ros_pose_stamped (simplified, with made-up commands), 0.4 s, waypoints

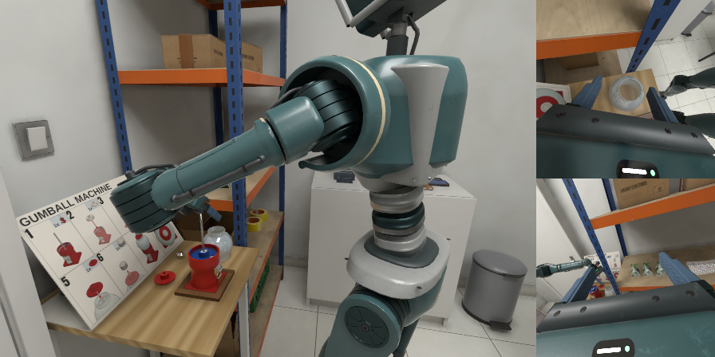R 345 -318 524, 75 66 -7, 66 -75 -1, 110. L 503 144 156, 7 -68 -73, -99 -10 -1, 78. Base. Camera -193 625 526, 64 -71 -30, -74 -67 0
right_pose: {position: {x: 0.3451, y: -0.3182, z: 0.5240}, orientation: {x: -0.686, y: -0.254, z: -0.637, w: 0.242}}
right_gripper: {position: 0.1100}
left_pose: {position: {x: 0.5033, y: 0.1443, z: 0.1561}, orientation: {x: 0.690, y: -0.624, z: 0.274, w: 0.243}}
left_gripper: {position: 0.0784}
base: {forward: 0.0000, left: 0.0000, turn_left: 0.000}

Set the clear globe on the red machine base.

right_pose: {position: {x: 0.3448, y: -0.3181, z: 0.5241}, orientation: {x: -0.686, y: -0.254, z: -0.637, w: 0.242}}
left_pose: {position: {x: 0.4865, y: 0.1264, z: 0.1585}, orientation: {x: 0.705, y: -0.596, z: 0.296, w: 0.246}}
